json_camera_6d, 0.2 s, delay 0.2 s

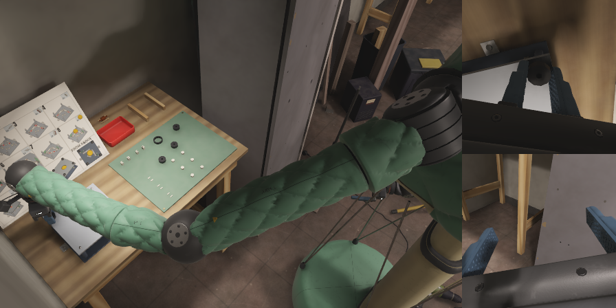R 513 122 1575, -98 -6 20, 12 -94 32, 110. L -557 191 1170, -3 63 78, -36 -73 58, 27. Base. Camera 1983, 3 -63 -78
{"right": {"position": [0.513, 0.122, 1.575], "rotation": [-0.168, -0.336, -0.927, 0.120, -0.940, 0.319], "gripper": 0.110}, "left": {"position": [-0.557, 0.191, 1.170], "rotation": [-0.932, 0.262, -0.251, -0.361, -0.733, 0.576], "gripper": 0.027}, "base": [0.000, 0.000, 0.000]}

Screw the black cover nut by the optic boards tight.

{"right": {"position": [0.513, 0.122, 1.575], "rotation": [-0.168, -0.337, -0.927, 0.120, -0.940, 0.320], "gripper": 0.110}, "left": {"position": [-0.557, 0.191, 1.169], "rotation": [-0.936, 0.255, -0.243, -0.351, -0.736, 0.579], "gripper": 0.042}, "base": [0.000, 0.000, 0.000]}
